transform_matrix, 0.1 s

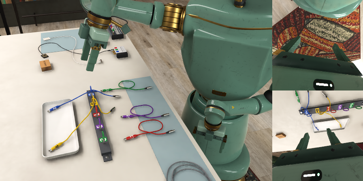R 555 -391 973, 24 -25 -94, 70 71 -1, 60. L 285 5 493, 0 0 -100, 0 100 0, 110. Camera 1157 27 1379, -75 -32 -58, -39 92 0
right matrix: -0.670 0.702 0.240 0.555 0.658 0.712 -0.245 -0.391 -0.343 -0.006 -0.939 0.973; gripper: 0.060
left matrix: -1.000 0.000 -0.003 0.285 0.000 1.000 0.001 0.005 0.003 0.001 -1.000 0.493; gripper: 0.110

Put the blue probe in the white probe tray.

done
